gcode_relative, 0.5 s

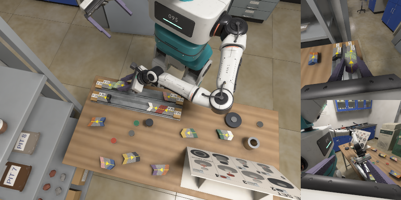R 293 -188 353, 1 92 -40, 96 -11 -25, 128. L 432 -105 82, 28 -66 -70, -92 -40 1, 47. Base. Camera 725 333 1032, -30 -25 -92, -61 79 -2

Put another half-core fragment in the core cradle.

T2 G91 G1 X0.1 Y-15.2 Z-2.9 A-0.2 B-0.5 C0.6 S35.1
